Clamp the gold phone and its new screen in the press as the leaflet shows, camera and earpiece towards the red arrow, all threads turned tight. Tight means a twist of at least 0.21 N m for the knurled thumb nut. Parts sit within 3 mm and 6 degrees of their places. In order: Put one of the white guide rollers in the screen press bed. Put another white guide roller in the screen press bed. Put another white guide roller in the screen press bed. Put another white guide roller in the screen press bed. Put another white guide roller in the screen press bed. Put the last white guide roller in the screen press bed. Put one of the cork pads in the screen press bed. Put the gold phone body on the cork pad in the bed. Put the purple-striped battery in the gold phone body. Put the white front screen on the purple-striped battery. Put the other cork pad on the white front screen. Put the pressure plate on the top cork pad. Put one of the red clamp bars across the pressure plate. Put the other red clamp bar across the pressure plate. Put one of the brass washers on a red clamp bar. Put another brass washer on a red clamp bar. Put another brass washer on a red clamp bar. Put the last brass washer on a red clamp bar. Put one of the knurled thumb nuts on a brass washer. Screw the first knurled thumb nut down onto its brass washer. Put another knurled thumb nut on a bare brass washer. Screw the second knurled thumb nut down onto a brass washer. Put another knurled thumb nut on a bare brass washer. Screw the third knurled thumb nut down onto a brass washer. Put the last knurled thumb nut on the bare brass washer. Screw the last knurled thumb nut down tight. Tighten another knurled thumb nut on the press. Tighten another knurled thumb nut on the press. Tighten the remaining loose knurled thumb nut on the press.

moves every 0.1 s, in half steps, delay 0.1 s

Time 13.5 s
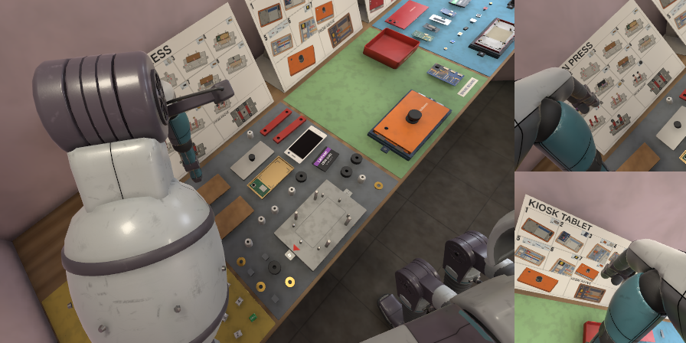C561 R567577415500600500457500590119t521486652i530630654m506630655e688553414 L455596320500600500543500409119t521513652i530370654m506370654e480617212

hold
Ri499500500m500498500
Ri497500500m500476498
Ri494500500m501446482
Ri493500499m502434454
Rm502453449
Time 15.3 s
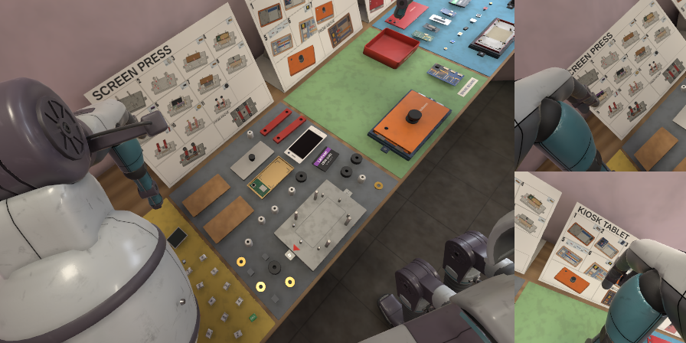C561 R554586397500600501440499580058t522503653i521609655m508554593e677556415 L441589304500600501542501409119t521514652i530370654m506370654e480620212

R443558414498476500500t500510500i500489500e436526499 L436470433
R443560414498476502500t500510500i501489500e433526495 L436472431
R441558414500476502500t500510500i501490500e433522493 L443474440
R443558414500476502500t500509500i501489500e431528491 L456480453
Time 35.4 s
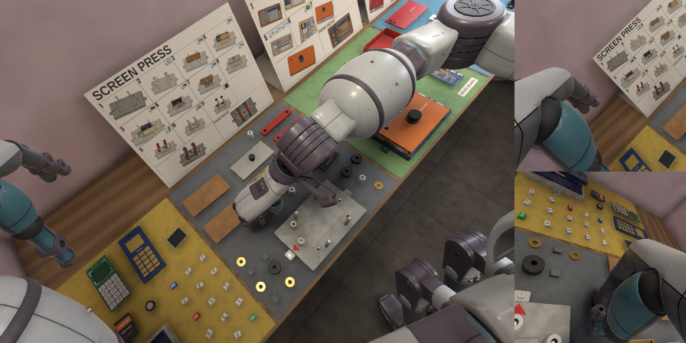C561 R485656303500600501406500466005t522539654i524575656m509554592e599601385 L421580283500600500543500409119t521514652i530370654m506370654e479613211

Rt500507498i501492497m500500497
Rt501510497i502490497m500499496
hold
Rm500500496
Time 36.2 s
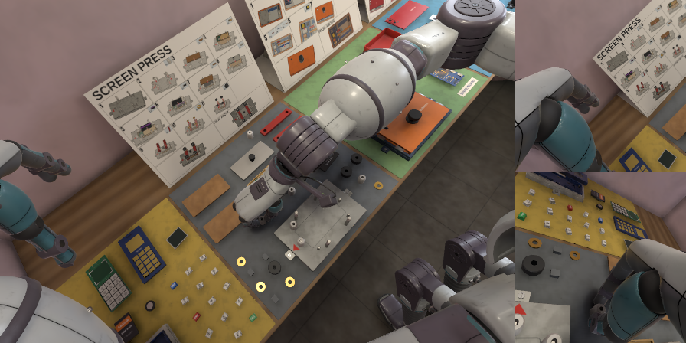C561 R485656303500600501406500466003t522541653i525574655m509554585e599601385 L421580283500600500543500409119t521514652i530370654m506370654e479613211

R506460498500490500500m500500496
R531450484500470500500
R560452467500450500500
R586466451498446500500m500501498
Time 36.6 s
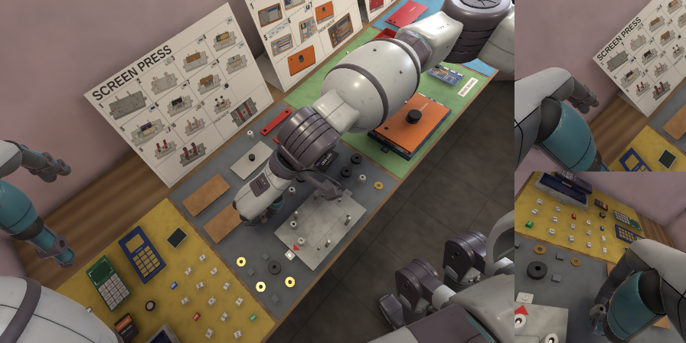C561 R488649302500600501410500457003t522541653i524573655m509554581e600597386 L421580283500600500543500409119t521514652i530370654m506370654e479613211

R606482439498450498500e524502522
R611496435500450498500e522474520
R604504440500452498500e517480517
R571514458498458496500e506512506
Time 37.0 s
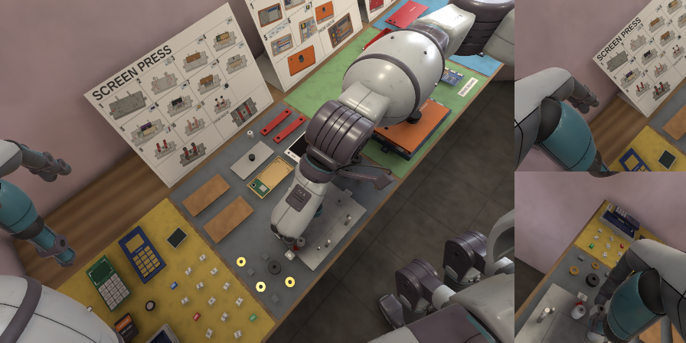C561 R508644290499600501432500427004t522541653i524573655m509555579e605596390 L421580284500600500542500409119t521514652i530370654m506370654e479613211

R536520479498468496500
R511516493498480496500
hold
hold
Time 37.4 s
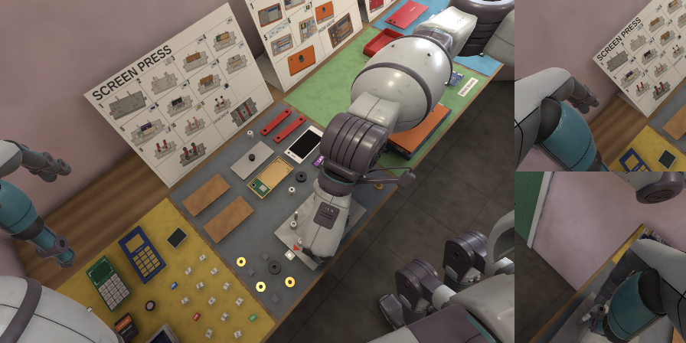C561 R518648284500600500451500413004t522541653i524573655m509555579e606599391 L421580284500600500543500409119t521514652i530370654m506370654e479614211

hold
R502502500
R502508502498500502500
R502512502
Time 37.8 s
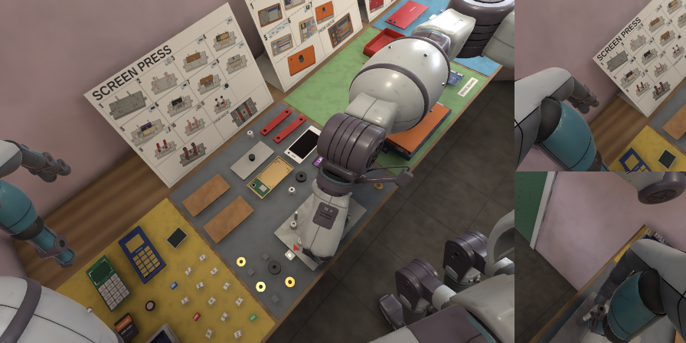C561 R518648284500600500451500413004t521541653i524573655m509555579e606600391 L421580283500600500543500409119t521514652i530370654m506370654e479613211

R502512502
R500512500
R500514500
R500498500
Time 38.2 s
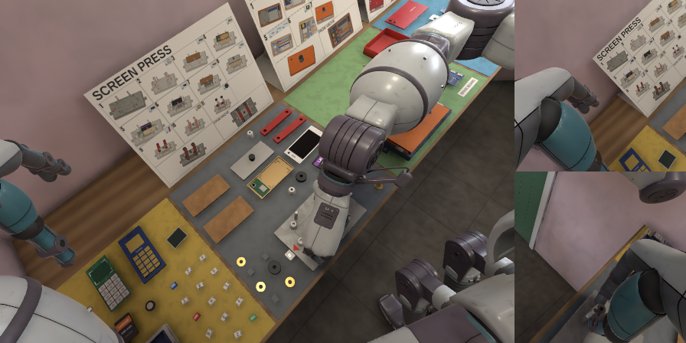C561 R518650284499600499451499413004t521541653i524573655m509555579e606602391 L421580283500600500543500409119t521514652i530370654m506370654e479613211

hold
hold
hold
hold
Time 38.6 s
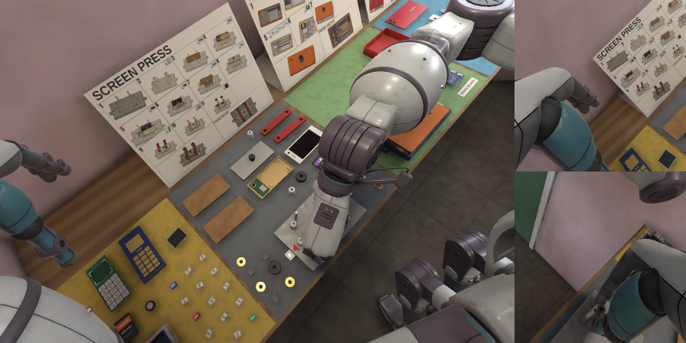C561 R518650284499600499451499413004t521541653i524573655m509555579e606602391 L421580283500600500543500409119t521514652i530370654m506370654e479613211

hold
R500500500500500498500
R500504500498500496500
R498508500498500494500
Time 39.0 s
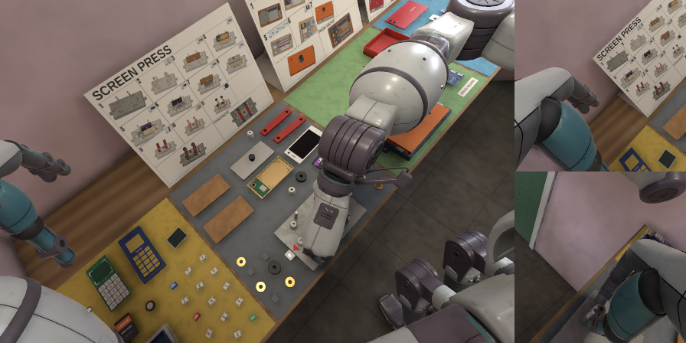C561 R518650284499600499451499413004t521541653i524573655m509555579e606602391 L421580283500600500543500409119t521514652i530370654m506370654e479613211

R500510502
R500512500
R500512500
hold
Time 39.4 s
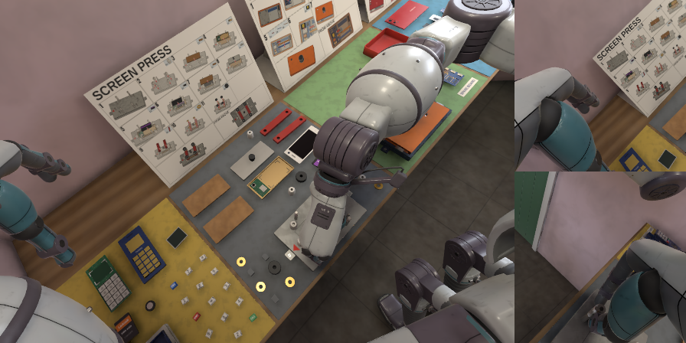C561 R518651284502600498451499413004t521541653i524573655m509555579e606603391 L421580283500600500543500409119t521514652i530370654m506370654e479613211

hold
hold
Rt501505499i500495499
Rt500501500i500499500
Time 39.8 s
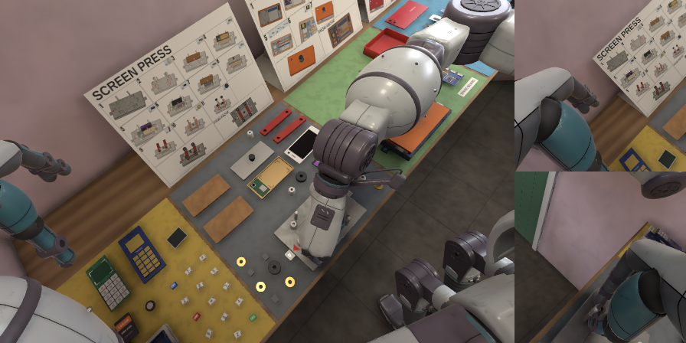C561 R518652284502600498451499413004t521541653i524573655m509555579e606604390 L421580283500600500543500409119t521514652i530370654m506370654e479613211

Rt500499500i500501500
hold
Rt500499500
Rt500499500i500501500
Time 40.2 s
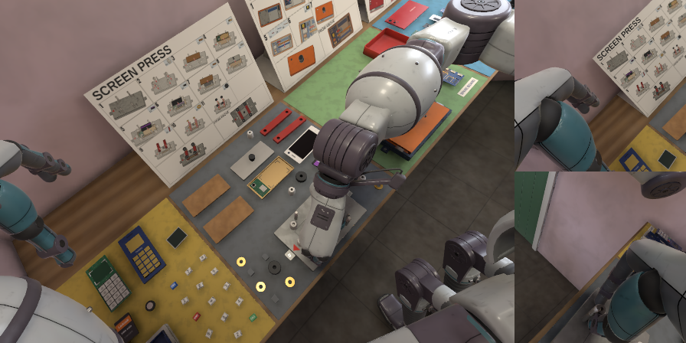C561 R518652284502600498451499413006t521539653i524575655m509555579e606604390 L421580283500600500543500409119t521514652i530370654m506370654e479613211

Rt501497500i500503500
Rt501497500
hold
Ri500502500m500499504
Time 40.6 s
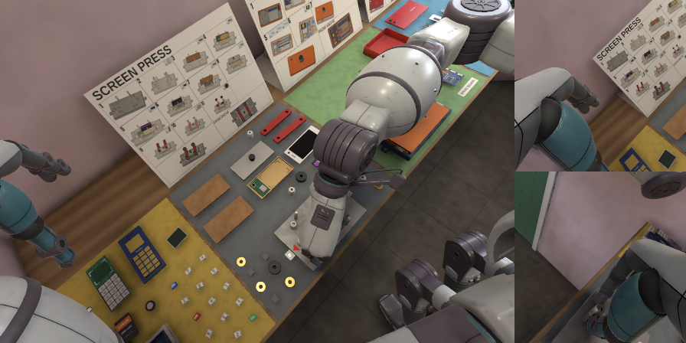C561 R518652284502600498451499413010t521537653i524578655m509555579e606604391 L421580283500600500543500409119t521514652i530370654m506370654e479613211

R500492500500502500500t499498500i499503500m500500507
R500476500500504500500t500498500i499504499m500499510
R497462512500516500500m500497505
R489456539500538500500m499500506e524448524
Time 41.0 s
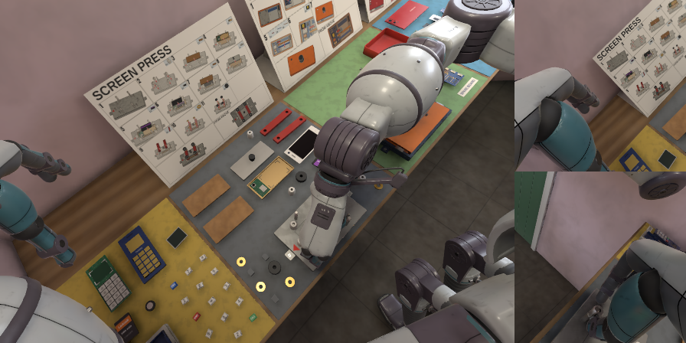C561 R518649285502600498449499414013t521534653i523581655m509554587e607601391 L421580283500600500543500409119t521514652i530370654m506370654e479613211

R477458570502552500500i500501500m499500503e539436535
R469460595502554502500m500502504e545442537
R464466607502556502500m500501502e547452534
R461474613502562500500e542456529
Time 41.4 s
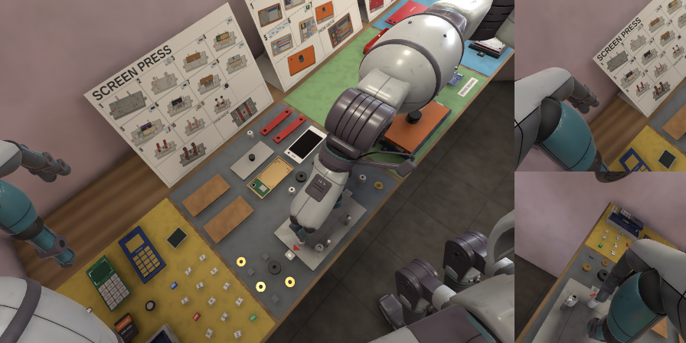C561 R513640300501600498422500438014t522534653i523583654m509554592e615589398 L421580283500600500543500409119t521514652i530370654m506370654e479614211

R464494605502568500500e534456519
R472524582504570500500e519474511
R482546552504564502500e500496500
R492556525504550502500e490512495
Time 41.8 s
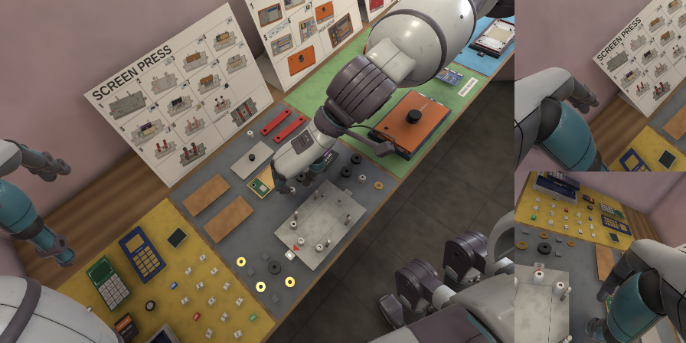C561 R507641320501600498402501481014t522534653i523583654m508554592e619584401 L421580283500600500543500409119t521514652i530370654m506370654e479614211

R497544508504532502500e487512493
R498522500e492504495
Re496498496
R502500498500500500500
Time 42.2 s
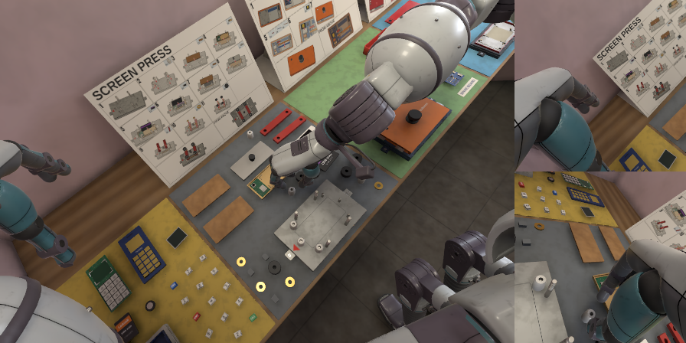C561 R506648322500600500400500501014t522534653i523583654m508554592e618586400 L421580283500600500543500409119t521514652i530370654m506370654e479614211

R502502498
hold
hold
R498516500502500500500e496530498
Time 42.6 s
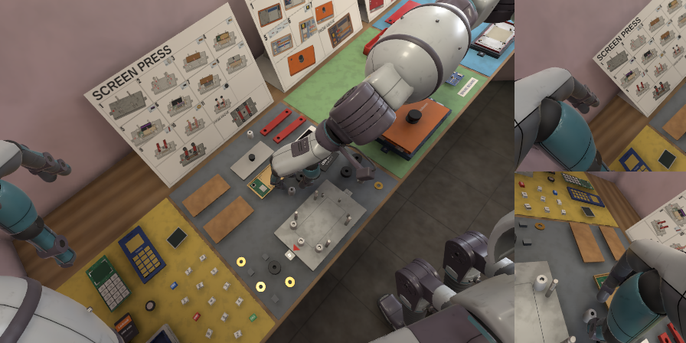C561 R506648322500600500400500501014t522534653i523583654m508554592e618586400 L421580283500600500543500409119t521514652i530370654m506370654e479613211

R496530498502498498500e494558498
R496538498e496556498
R498534500502500500500
R500520502
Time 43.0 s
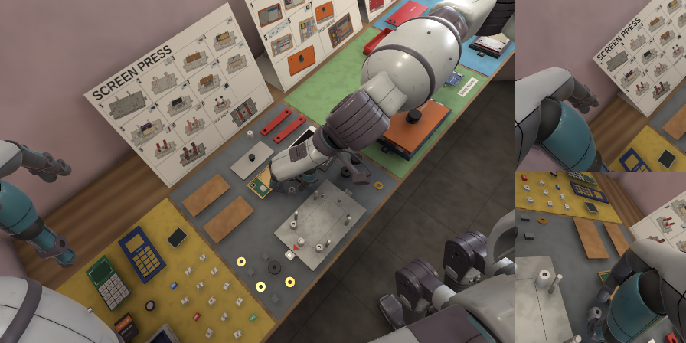C561 R505654322501600500400501500014t522534653i523583654m508554592e617595400 L421580284500600500543500409119t521514652i530370654m506370654e479613211

R500508500
R500500500
Rt500501500
Rt500505500i500496500
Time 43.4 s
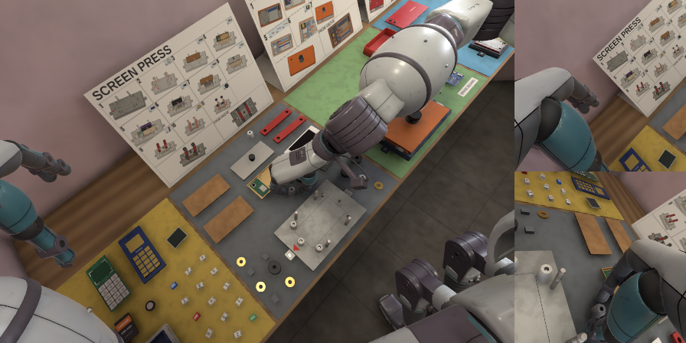C561 R505656322501600501400501501014t522534653i523583654m508554592e617596400 L421580283500600500543500409119t521514652i530370654m506370654e479613211

Rt500508500i501493500
Rt500504500i501490500
Rt500504500i500496500
Rt500499500i500501500
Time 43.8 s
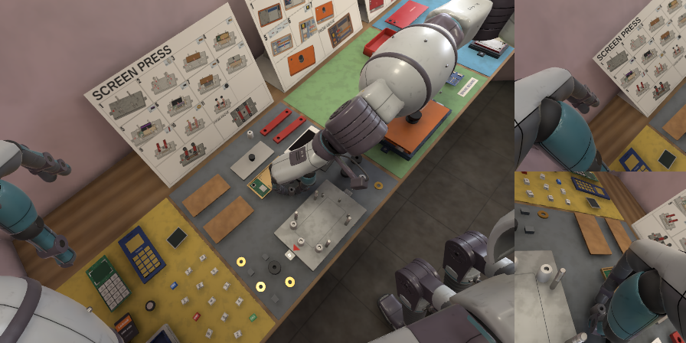C561 R505656322501600501400501501005t522540653i524575655m508554592e617596400 L421580283500600500543500409119t521514652i530370654m506370654e479613211

Rt500503499i500499499
Rt500506498i501494498m500500497
Rt500508498i501491498m500499496
Ri501492498
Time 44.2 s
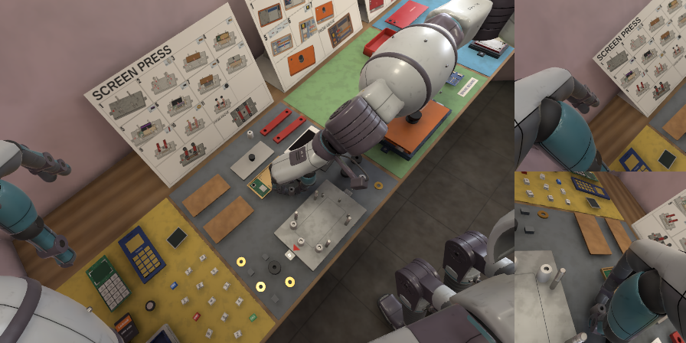C561 R505656322501600501400501501003t521541653i524575654m508554591e617596400 L421580283500600500543500409119t521514652i530370654m506370654e479613211

Rt501508498m500500496
Rm500500496
Rm500500496
R500498500m500500496
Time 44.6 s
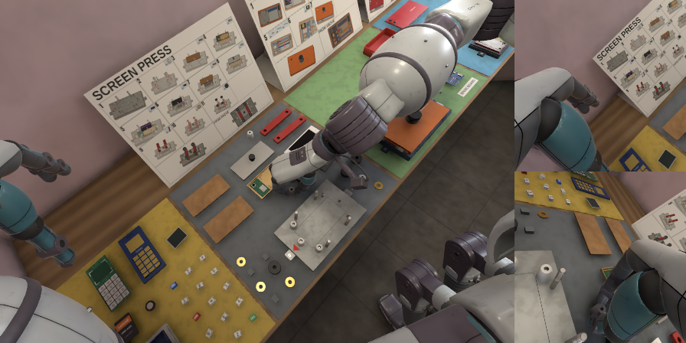C561 R505656322501600501400501501003t521541653i524574654m509554586e617596400 L421580283500600500543500409119t521514652i530370654m506370654e479613211

R500482500500502500500
R504462498500506500500m500500496
R522442494500518500500
R545432488500528500500m500501497e506450504
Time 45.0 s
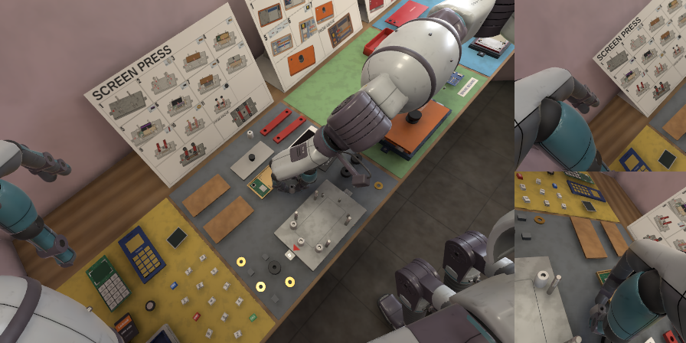C561 R506651322501600501400501504003t521541653i524575654m509554581e617594400 L421580283500600500543500409119t521514652i530370654m506370654e479613211

R567430485500536500500e510444505
R579442482500538500500e508450501
R569484482500542500500
R549526488500542498500
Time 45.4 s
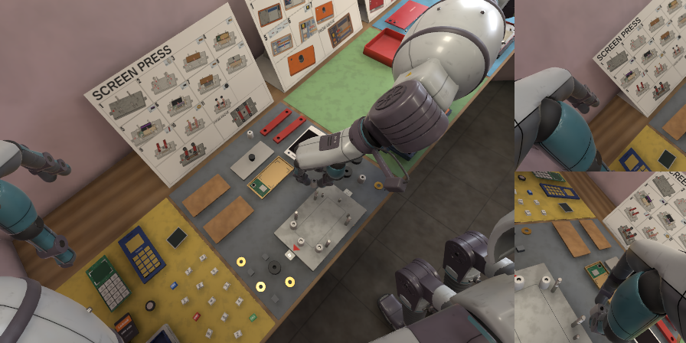C561 R520638319499600500404499530003t521541653i524575654m509555579e619584401 L421580283500600500543500409119t521514652i530370654m506370654e479613211

R526550494500534498500
R508550497500522498500
R502532498e485508489
hold
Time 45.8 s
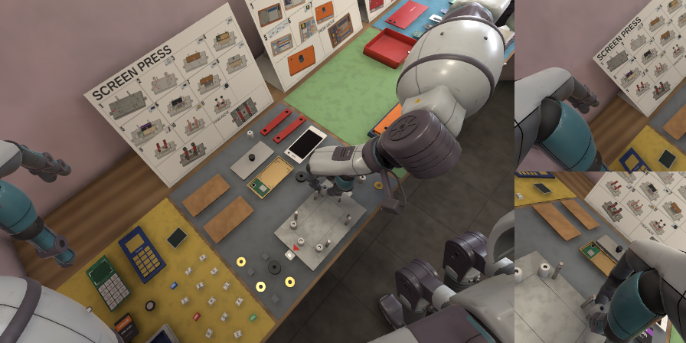C561 R524647317499600499413500549003t521541653i524575654m509555579e617588399 L421580283500600500543500409119t521514652i530370654m506370654e479613211

hold
hold
R500502500502500500500
R500502500504500502500
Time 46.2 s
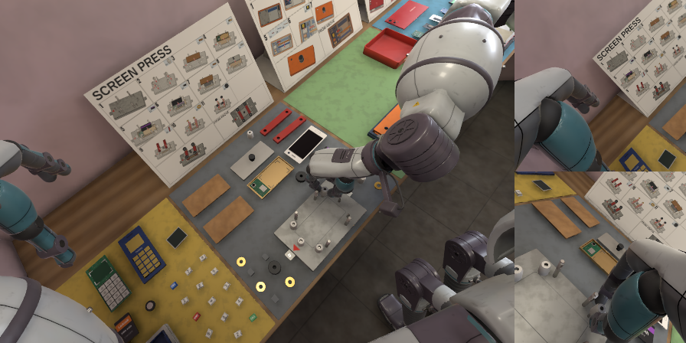C561 R525647317500600500413500549003t521541653i524575654m509555579e616587399 L421580283500600500543500409119t521514652i530370654m506370654e479613211

R500504498506500502500
R500506496
R500510498
R500512500
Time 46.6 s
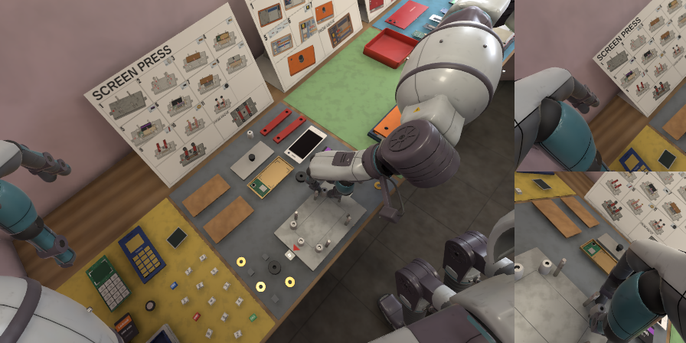C561 R524648317499600503413498549003t521541653i524575654m509555579e614587398 L421580283500600500543500409119t521514652i530370654m506370654e479613211

R500514500e498522498
R500512500e498532498
R500496500e502490502
hold
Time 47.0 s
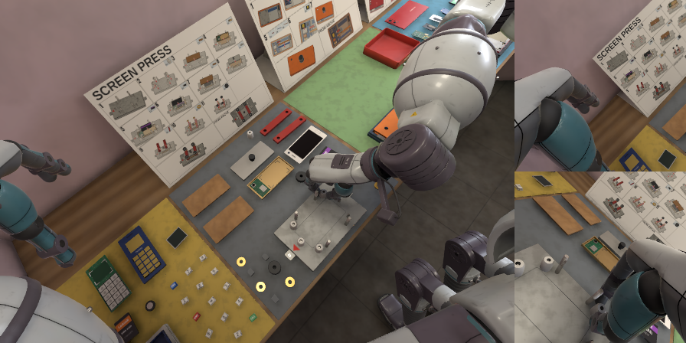C561 R524651317499600503413498549003t521542653i524575654m509555579e614591398 L421580283500600500543500409119t521514652i530370654m506370654e479613211

hold
hold
hold
hold
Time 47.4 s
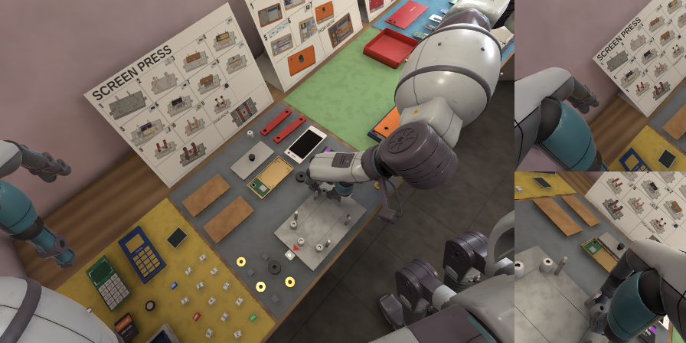C561 R524649317499600503413498549003t521542653i524575654m509555579e614587398 L421580283500600500543500409119t521514652i530370654m506370654e479613211

hold
hold
R498500502498500500500
R498506502
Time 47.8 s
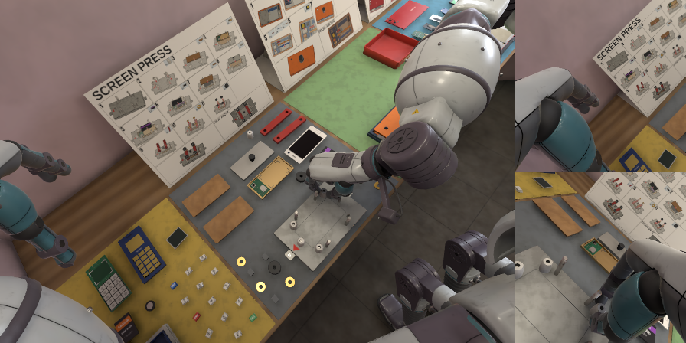C561 R524649317499600503413498549003t521542653i524575654m509555579e614587398 L421580283500600500543500409119t521514652i530370654m506370654e479613211

R500510500
R500512498
R500512500e498522498
R500512500e500530500
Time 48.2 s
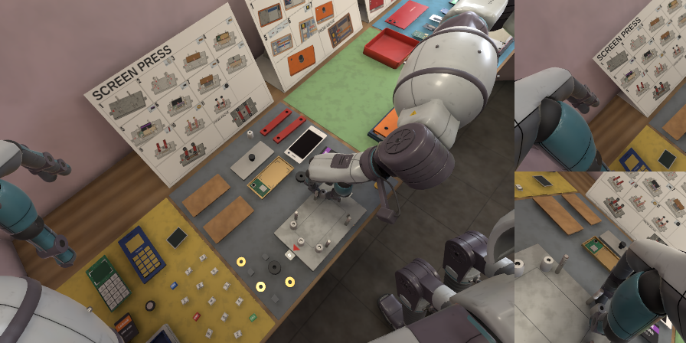C561 R524651317499600502413498549003t521542653i524575654m509555579e615589398 L421580283500600500543500409119t521514652i530370654m506370654e479613211

R500510500e500522500
Re500508500
hold
hold
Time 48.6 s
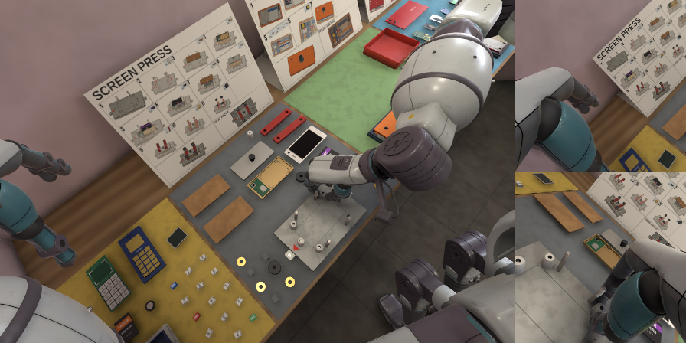C561 R524653317499600502413498549003t521542653i524575654m509555579e615593398 L421580283500600500543500409119t521514652i530370654m506370654e479614211

R500500500t502506498i501493498m500501499
Rt501503499i501497499
Rt499500500i500501500m500499500
Rt499500500m500499501
Rt500499500
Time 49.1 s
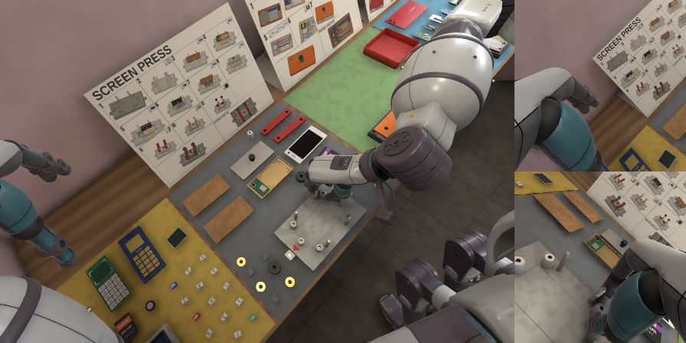C561 R524653317499600502413498549005t522541653i524576654m509555579e615593398 L421580283500600500543500409119t521514652i530370654m506370654e479613211

Rt500499500i499501500
Rt500499500
Rt500499500i500501500
R500498500
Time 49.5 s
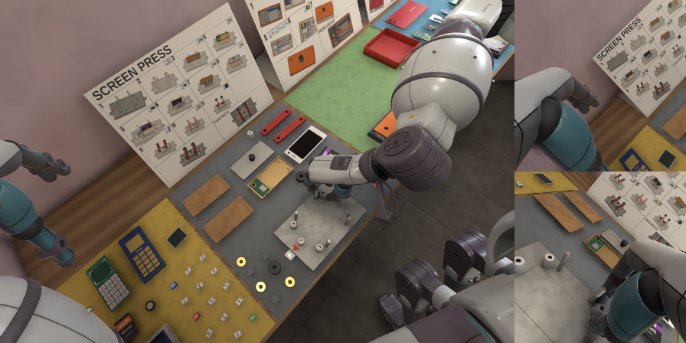C561 R524653317499600502413498549006t521540653i523577655m509555579e615593398 L421580283500600500543500409119t521514652i530370654m506370654e479613211

R500482500t500496500i499504500m500500502
R498462502t500495500m500497505
R482454522500496498500i499504500m500499508
R458460548500492498500i500502500m500500506e517476511
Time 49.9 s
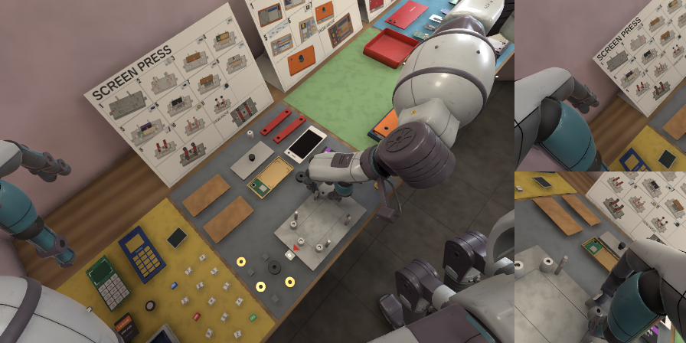C561 R524649317499600502413498549011t521536653i523580655m509554582e615592398 L421580283500600500543500409119t521514652i530370654m506370654e479613211

R434478575500492500500m500500504e521486514
R419496591500492500500m500500503e519502513
R412508599498492500500m500500503e513514509
R410510599498492502500m500500503e504514504
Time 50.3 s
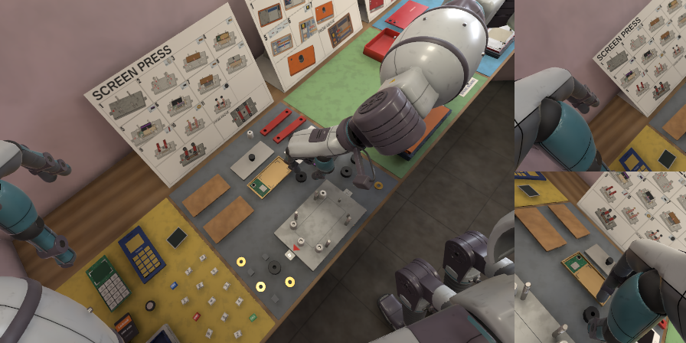C561 R512644331500600502410500544013t521534653i523582655m509553588e618589400 L421580283500600500543500409119t521514652i530370654m506370654e479614211

R412514599498494502500m500501503e502516502
R412512599500492504500e492516495
R413512597500492502500m500501502e487516491
R415512593500492502500e479518486
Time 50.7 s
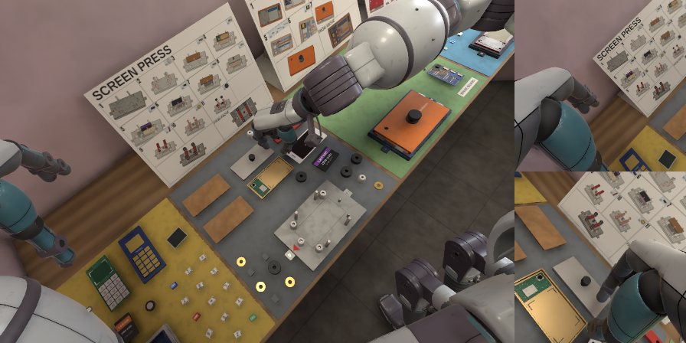C561 R494646351501600501408501539014t521534653i523582655m509554592e618591400 L421580283500600500543500409119t521514652i530370654m506370654e479613211

R430510578e481514485
R450508556500496504500e483512487
R472504532
hold
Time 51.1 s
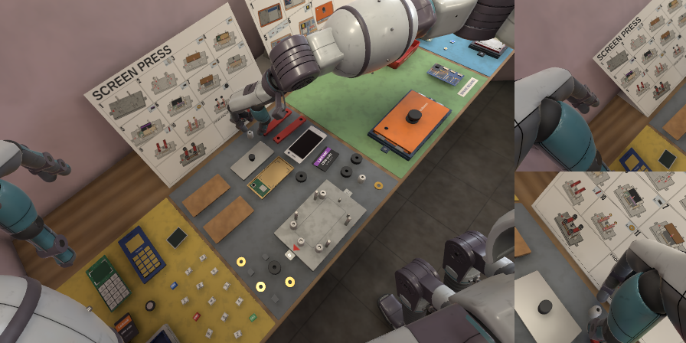C561 R479648367501600500406501535014t521534653i523582655m509554593e613594397 L421580284500600500543500409119t521514652i530370654m506370654e479613211

hold
R500500500
hold
R500514500
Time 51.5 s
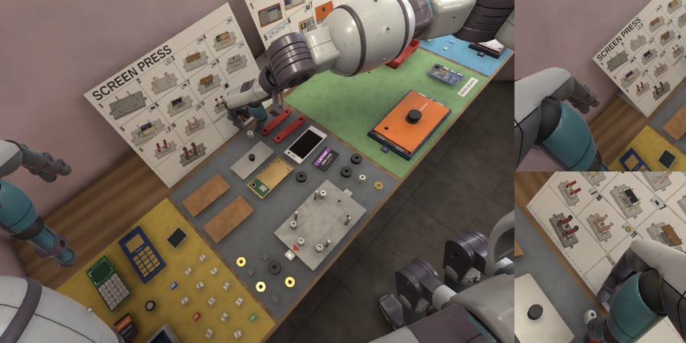C561 R478648369500600500406500535014t521534653i523582655m509554593e613595397 L421580283500600500543500409119t521514652i530370654m506370654e479613211

R500530500502500500500
R500540502
R498536500
R500524500
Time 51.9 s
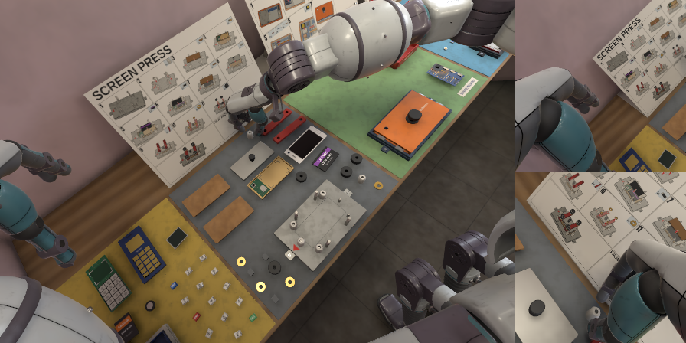C561 R478653369500600501406499535014t521534653i523582655m509554593e613597396 L421580283500600500543500409119t521514652i530370654m506370654e479613211

hold
hold
R500500500
Rt500503500i500496500
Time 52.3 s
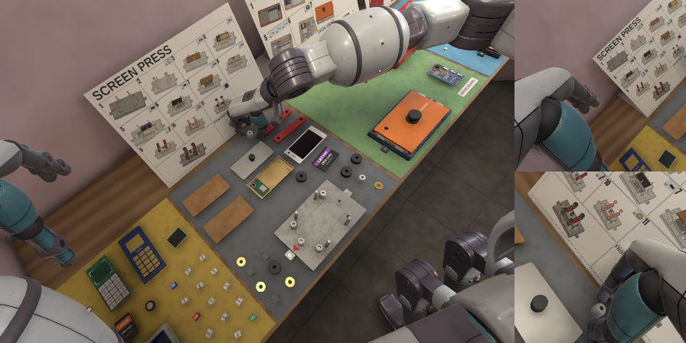C561 R478656369500600501406499535014t521534653i523582655m509554593e613599396 L421580283500600500543500409119t521514652i530370654m506370654e479613211

Rt500507500i500493500
Rt500509500i501490500
Rt500502500i500498499m500500499
Rt501504499i501495498m500500497
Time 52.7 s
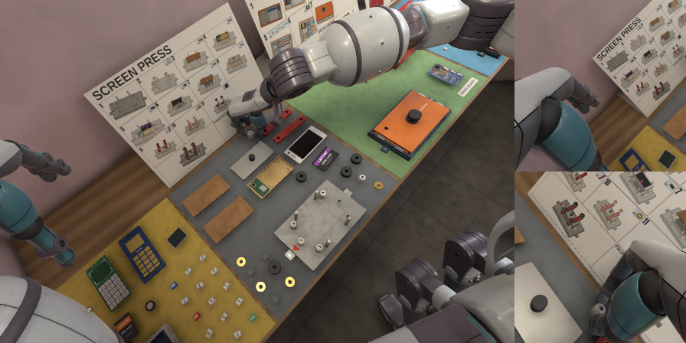C561 R478656369500600501406499535004t521540653i524576655m509554593e613599396 L421580283500600500543500409119t521514652i530370654m506370654e479613211

Rt501507497i501492497m500499496
Rt501508498i501493498m500500496
Rm500500496
Rm500500496
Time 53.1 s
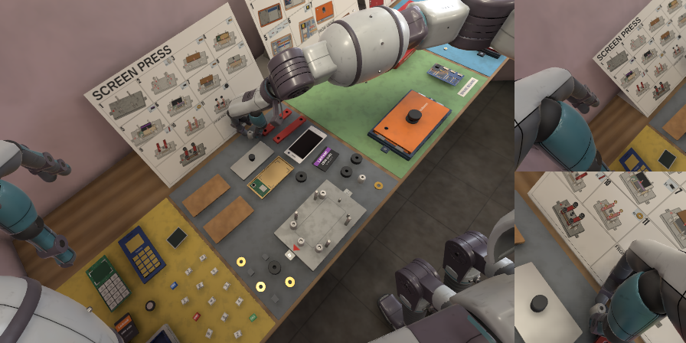C561 R478656369500600501406499535003t521541652i524575654m509554589e613599396 L421580283500600500543500409119t521514652i530370654m506370654e479613211

Rm500500496
Rm500500496
R500486500e500486502
R502468498m500500496e504476504
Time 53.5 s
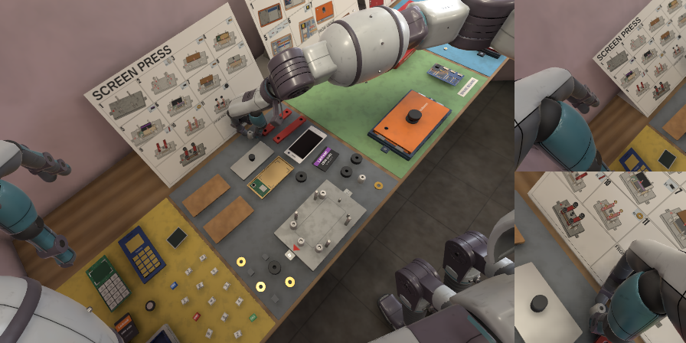C561 R478656369500600501406499535003t521541652i524575654m509554583e613599396 L421580283500600500543500409119t521514652i530370654m506370654e479613211

R519462480500496500500e511476509
R541468459500494500500e526482518
R567480436500494500500m500501498e532486524
R584484419500496500500e536486525
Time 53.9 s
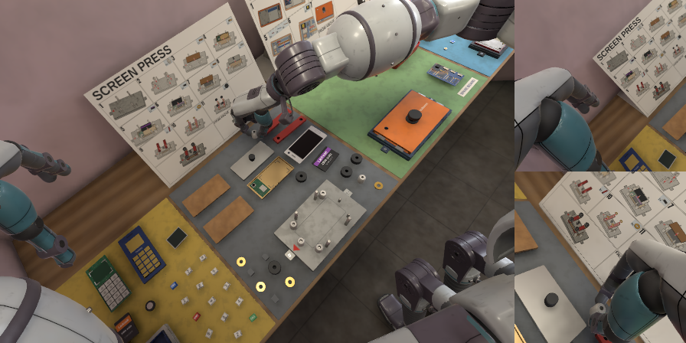C561 R483649363499600502405499532003t521541652i524575654m509554580e615595398 L421580283500600500543500409119t521514652i530370654m506370654e479614211

R593488408500494498500e536490523
R595490406498494498500e532492520
R595490406498494498500e523490514
R595492406498492496500e519490511
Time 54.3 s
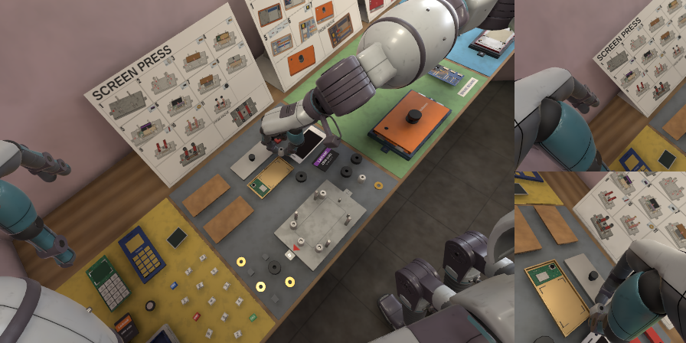C561 R502646345498600501404498528004t521541652i524575654m509555579e623593403 L421580283500600500543500409119t521514652i530370654m506370654e479613211

R595492406498492496500e513492507
R595490406498492498500e506492504
R591496410500494498500e498494498
R584498417500494496500e492494495
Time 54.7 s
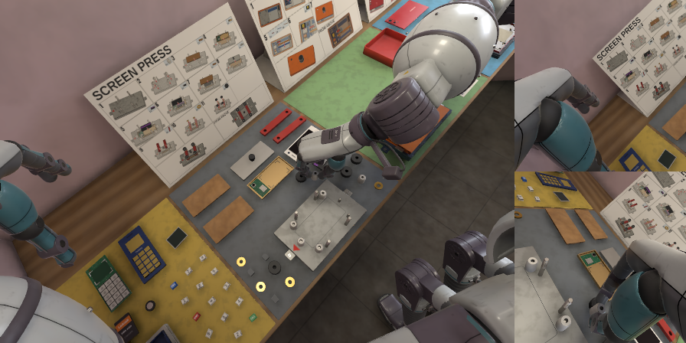C561 R525645323498600501403498523004t521541652i524575654m509555579e626591406 L421580283500600500542500409119t521514652i530370654m506370654e479614211

R563508437e492502497
R539520461498496498500e494510496
R517518483e498508498
R506508496500498498500e498504498
